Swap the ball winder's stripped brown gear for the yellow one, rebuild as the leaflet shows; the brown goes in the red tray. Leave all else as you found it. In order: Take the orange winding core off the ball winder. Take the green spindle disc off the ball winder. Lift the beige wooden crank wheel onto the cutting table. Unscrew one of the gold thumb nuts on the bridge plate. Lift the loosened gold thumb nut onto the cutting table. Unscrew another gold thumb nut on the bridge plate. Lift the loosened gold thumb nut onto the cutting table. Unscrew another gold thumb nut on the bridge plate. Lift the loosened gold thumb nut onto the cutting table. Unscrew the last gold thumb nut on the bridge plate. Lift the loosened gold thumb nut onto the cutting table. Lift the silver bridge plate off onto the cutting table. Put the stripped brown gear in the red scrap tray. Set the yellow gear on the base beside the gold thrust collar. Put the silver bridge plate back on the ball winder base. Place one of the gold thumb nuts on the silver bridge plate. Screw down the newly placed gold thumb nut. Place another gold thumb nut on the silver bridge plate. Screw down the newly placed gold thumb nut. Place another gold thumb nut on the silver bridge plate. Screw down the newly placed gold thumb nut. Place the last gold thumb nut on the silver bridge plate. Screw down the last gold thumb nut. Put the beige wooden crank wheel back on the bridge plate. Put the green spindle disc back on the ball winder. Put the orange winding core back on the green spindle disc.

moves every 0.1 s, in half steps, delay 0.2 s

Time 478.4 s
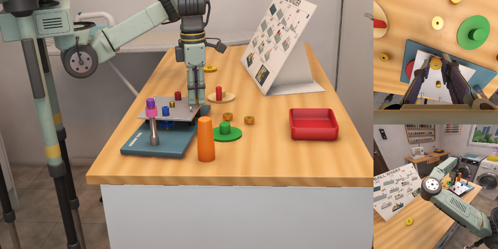C523 R501598526499600500521500402026e489549615

R503500500501386498500e498496499
R503500500500430500500
R503500500500476500500
hold
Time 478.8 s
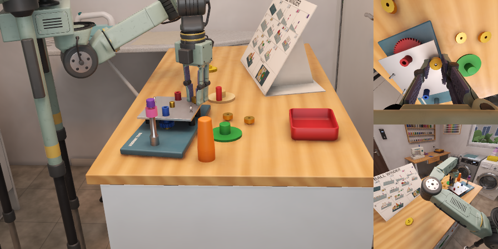C523 R501598526500600500586500449026e489549615

hold
R503500500501500498510
R502500501501500498507
hold
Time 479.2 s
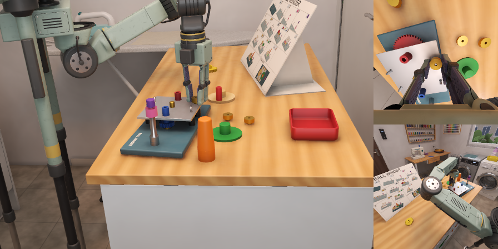C523 R501598526500600500588500453026e488548615

hold
R500500500500508500500
R501500498500550500500
R501500498500596500500
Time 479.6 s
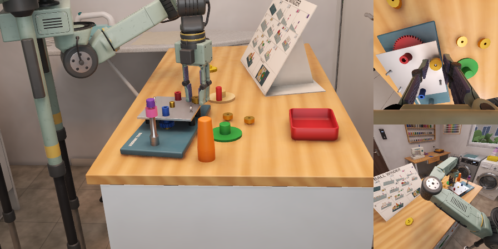C523 R502598526500600500588500453033e488548615

R500500500500616500500
R499500502500622500500e518544494
R500500500500620500500
R500500500500620500500e505514497
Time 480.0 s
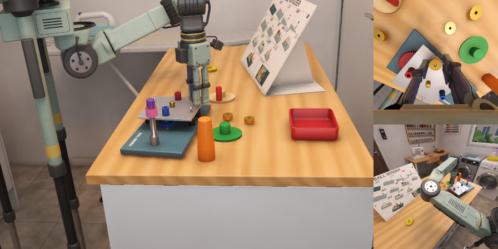C523 R502598526500600500538500408033e491553614

R500500500500620500500
R500500500500618500500e500498500
R501502498500620500500e498494499
R500500500500620500500e500500500
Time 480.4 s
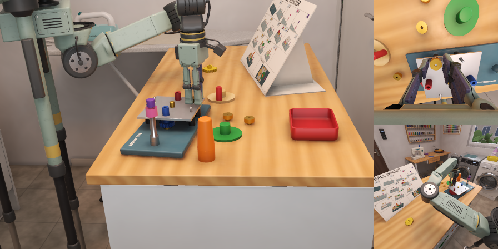C523 R501598526500600500452500412033e493559613

R498500499500622500500e500500500
R500500500500620500500
R500500500500622500500e499496502
R500500500500622500500
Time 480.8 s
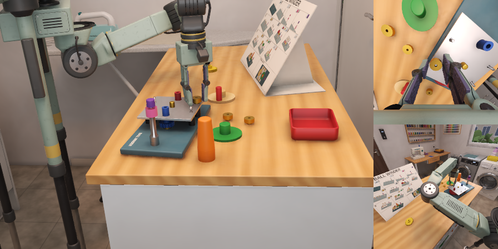C523 R502598526500600500402500481033e493558613

R500498500500620500500e497494503
R500500500500622500500e499500502
R502500501500620500500e499498502
R500500500500620500500e500500500
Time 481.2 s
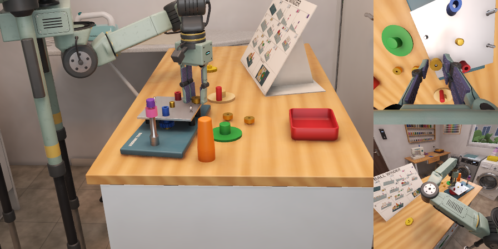C523 R502598526500600500424500566033e493558613

R500500500500620500500e499496502
R500500500500620500500e499496502
R500500500500620500500e501504498
R500500500500622500500e499498502
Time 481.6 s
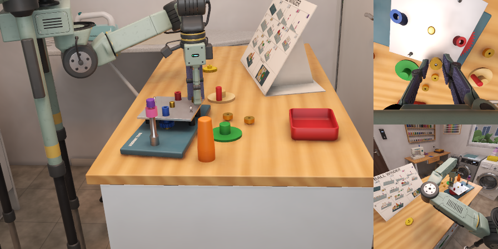C523 R502598526500600500503500600033e493558613

R500500500500622500500
R500500500500612500486
R498502499500572500500
R500502500500528500500
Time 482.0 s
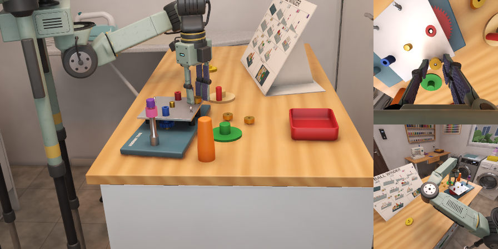C523 R502598526500600500579500561033e493559613

hold
hold
hold
R502498501500498500492
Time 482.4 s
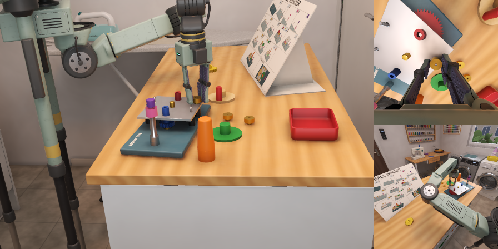C523 R501599526500600500591500542026e494562613

hold
R502498501500492500500
R502498501500450500500e493478505
R502498501500406500500
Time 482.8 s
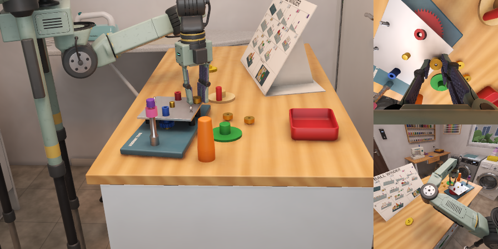C523 R501599526500600500590500543026e494562613

R502498501500384500500
R500498500500378500500
R500498500500378500500
R500498500500376500500
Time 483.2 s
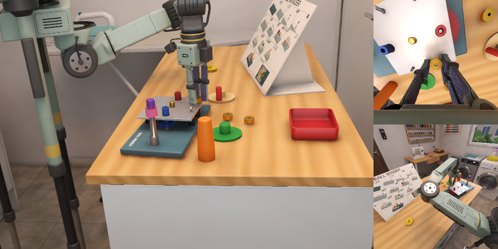C523 R502599526500600500544500590026e492556614

R500498500500382500500e493484499
R500498500500382500500e498496499
R498498499500378500500e501502498
R498498499500380500500e498496499
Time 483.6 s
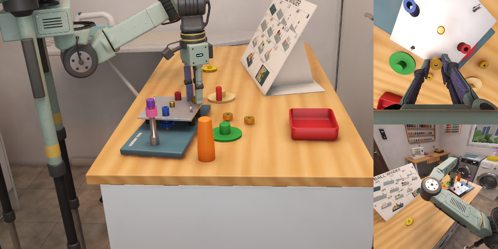C523 R502599526500600500457500590026e489550615

R498498499499378502500e500500500
R498498499499378502500e497496503
R500498497500382500500e500500500
R500498497500378500500e503506500
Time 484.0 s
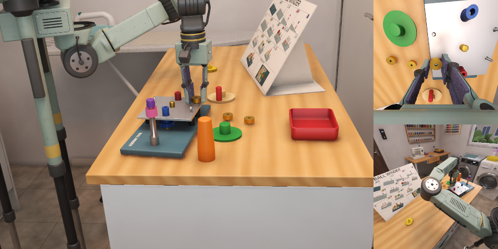C523 R502598526500600500403500523026e489549615

R500498497498378499500e500502500
R500498497498380499500e500502500
R500498497498380499500e500498500
R503498497500380500500e500498500
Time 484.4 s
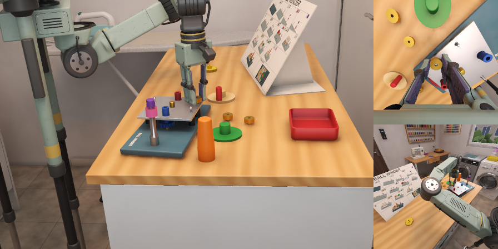C523 R501598526500600500421500439026e489550615

R503498497500378500500e498496499
R503498497498378499500e500500500
R503498497500378497500e498496499
R503498497501378498500e501504498
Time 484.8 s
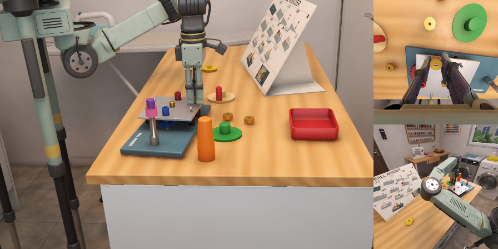C523 R501598526499600500498500400026e489550614

R501498498500378500500e498496499
R503498500500386500510
R503498500501430498507
R503498500501472498500
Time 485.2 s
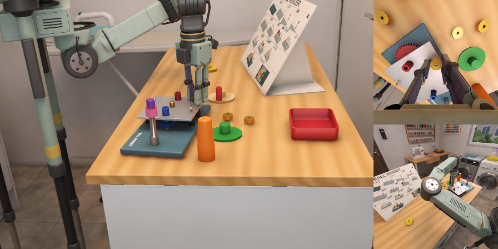C523 R501598526499600500576500435026e489549615

hold
R500502500500508500500
R500500500500550500500
R500500500500596500500e518540497
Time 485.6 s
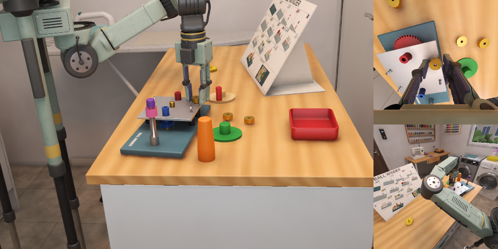C523 R502598526500600500588500453033e487546615

R500500500500616500500
R500502500500620500500
R500500500500620500500
R500500500500622500500
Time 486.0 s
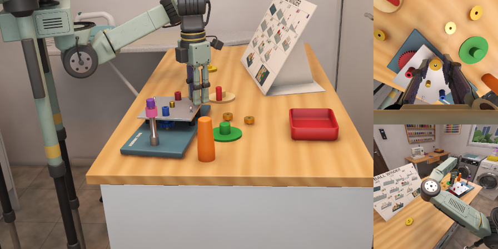C523 R502598526500600500539500408033e490552614

R500500500500622500500e504510498
R498500499500618500500
R500500500500622500500e498494499
R500502500500620500500
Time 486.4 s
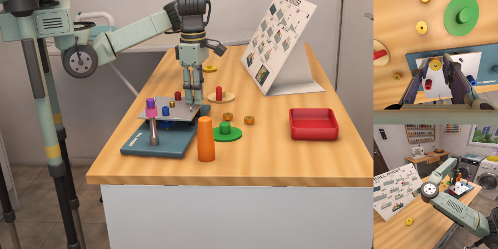C523 R502598526500600500452500412033e493558613

R502500501500618500500e497494503
R500500500500622500500e500500500
R500498500500622500500e500498500
R498500499500622500500e500500500
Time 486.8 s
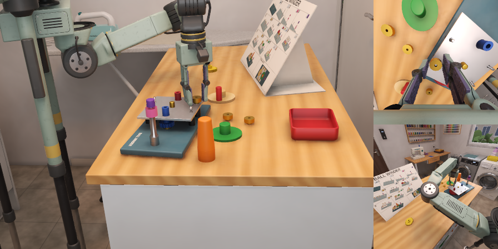C523 R502598526500600500402500481033e493558613

R500500500500620500500e501504498
R500500500500622500500e499498502
R500500500500618500500
R500500500500622500500e497494503
